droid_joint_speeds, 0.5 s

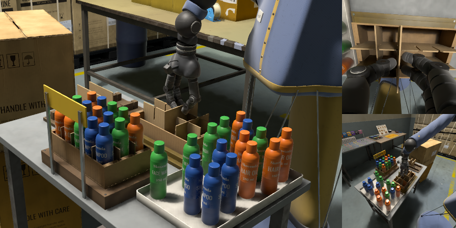R joints 123 -17 -112 96 -59 28 -96, 562 337 138, 2 -5 -100, 49 -87 6, 9, tips 0 -17 176, 15 15 178, -15 15 178. Torso joints 607. Base. Camera 917 1640 706, -22 -89 -40, -97 23 3

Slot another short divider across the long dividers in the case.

[0.02, 0.09, 0.06, 0.04, 0.03, 0.02, -0.02, 0.92, 0.000, -0.002, 0.000, 0.000, 0.002, 0.000, 0.000, 0.000, 0.000, 0.000, 0.000, 0.000, 0.000]
